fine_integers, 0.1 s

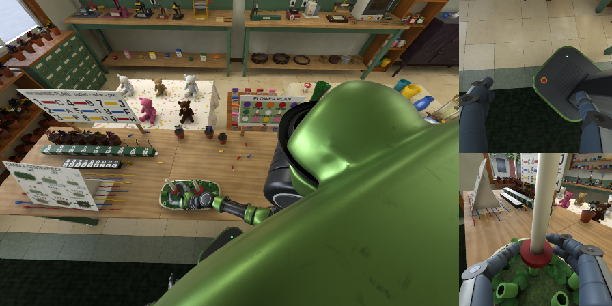R 513 -16 977, 94 15 -31, 21 -96 16, 46, tips 0 -33 145, 12 26 146, -12 35 147. L 160 231 706, 30 -34 -89, -78 -62 -3, 126, tips 0 75 145, 12 -74 147, -12 -74 147. Base. Head -42 57. Camera 108 -53 1810, 39 -36 -85, -67 -75 1
51296,-1620,97694,24987,4155,18408,4603,0,-3272,14475,1151,2575,14551,-1152,3507,14668,15959,23081,70551,25954,-12692,6451,12610,0,7517,14544,1152,-7407,14654,-1151,-7407,14654,0,0,0,-7288,9997

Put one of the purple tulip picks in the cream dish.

51291,-1624,97686,24985,4161,18424,5578,0,-3715,14523,1151,3464,14647,-1151,3762,14671,15970,23089,70547,25951,-12689,6456,12610,0,7517,14544,1152,-7410,14652,-1152,-7410,14652,-1,-14,-6,-7283,9997
